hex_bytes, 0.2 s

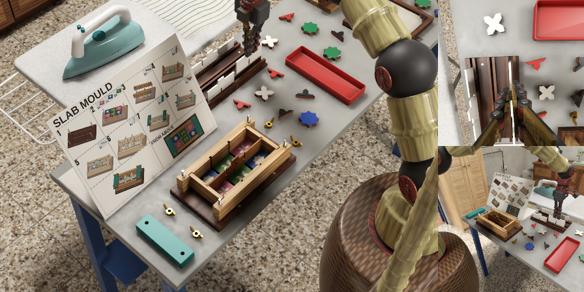R 87 1264 1371, -1 100 0, 73 1 -68, 3. Base. Camera 2207, 0 78 62, 100 0 0

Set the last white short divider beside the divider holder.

8088118B9800800800FFF800800800
